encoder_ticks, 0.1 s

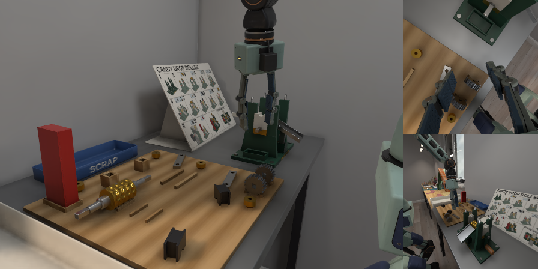R joints -20 7 -33 129 -11 42 36, 368 -123 158, 1 -20 -98, -65 -75 14, 58. Torso joints 326. Base. Camera 150 548 312, 47 -84 -28, -87 -49 3
1821,2123,1674,3519,1922,2531,2455,58,326,0,0,2048

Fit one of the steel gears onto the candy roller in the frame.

1718,2118,1694,3572,1859,2518,2824,58,326,0,0,2048
